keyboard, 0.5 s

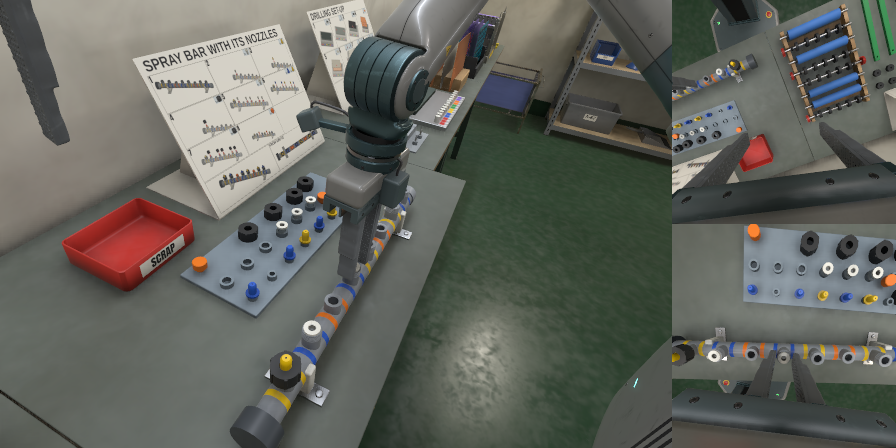R 65 379 401, 0 100 0, 53 0 85, 30. L -258 151 238, 0 100 0, -63 0 -78, 128. Base. Camera 470, 6 61 79, 99 -10 0

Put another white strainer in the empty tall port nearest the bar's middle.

R> a3 r28 w5
